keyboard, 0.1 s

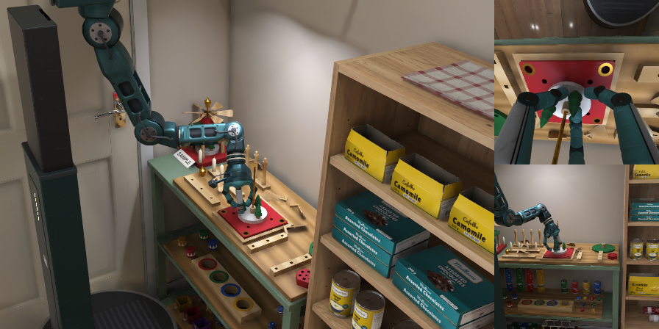R 23 1113 1680, 13 99 1, -3 0 100, 30, tips 0 -24 152, 20 11 152, -20 12 152. Base. Camera 1193, 2 50 87, 100 -4 0

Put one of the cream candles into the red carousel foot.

> r2 z2
